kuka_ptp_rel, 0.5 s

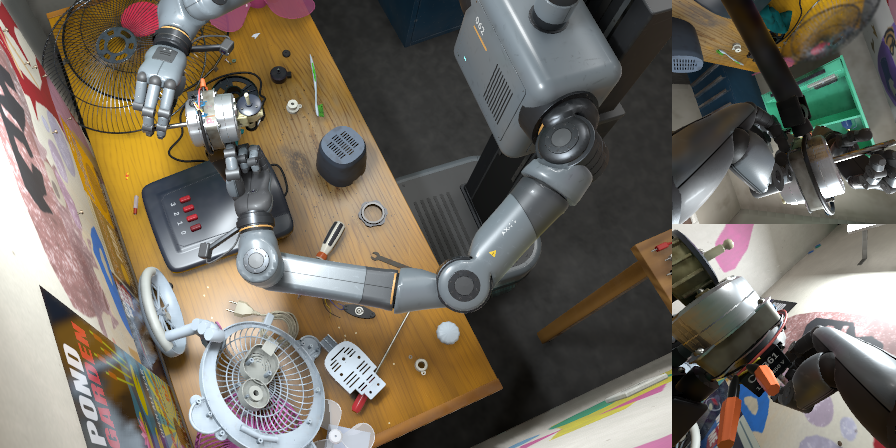R joints 59 45 -29 82 115 -35 -49, 735 -39 400, 45 67 -59, 21 56 80, 17, tips 17 30 124, 25 64 124, 6 63 125, -13 40 67. L joints 55 41 -53 65 -12 72 -80, 629 4 371, 6 -73 68, 37 65 67, 0, tips 17 -39 107, 25 -54 109, 6 -45 64, -14 -43 56. Torso joints 595. Base. Camera 675 587 1384, -16 -35 -93, -95 32 4

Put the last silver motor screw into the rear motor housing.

R: PTP_REL {A1 -0.32, A2 0.96, A3 0.74, A4 0.66, A5 0.27, A6 -0.64, A7 0.43}
R: GRIP(17.7)
L: GRIP(0.2)
